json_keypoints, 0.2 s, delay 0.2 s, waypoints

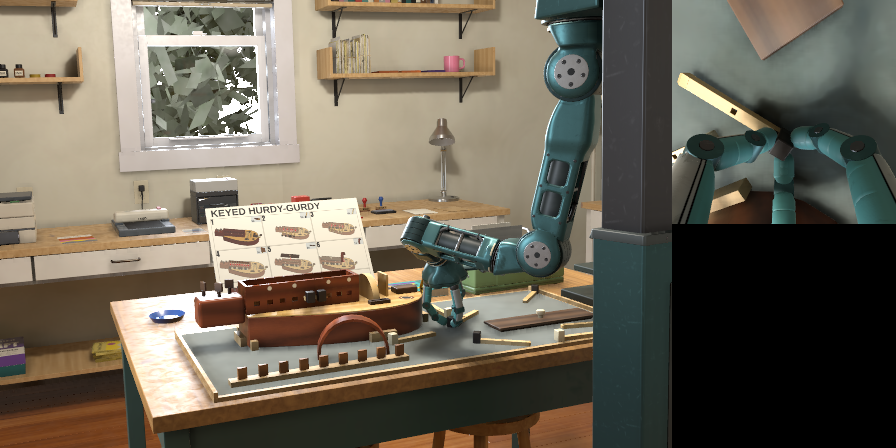R 420 61 30, 8 -21 -97, -36 91 -22, 15, tips 0 -15 151, 14 8 151, -14 8 151. Base. Camera -971 1074 503, 88 -46 -14, -47 -88 -3
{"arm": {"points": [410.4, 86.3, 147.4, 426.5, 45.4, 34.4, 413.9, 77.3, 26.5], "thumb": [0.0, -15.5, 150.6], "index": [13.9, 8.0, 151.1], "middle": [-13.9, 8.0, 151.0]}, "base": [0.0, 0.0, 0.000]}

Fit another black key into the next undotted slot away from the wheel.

{"arm": {"points": [399.6, 84.0, 162.7, 424.3, 51.6, 49.3, 417.5, 70.2, 44.4], "thumb": [0.0, 2.1, 140.8], "index": [-9.1, -5.0, 136.1], "middle": [9.1, -5.0, 136.0]}, "base": [0.3, 0.3, -0.001]}
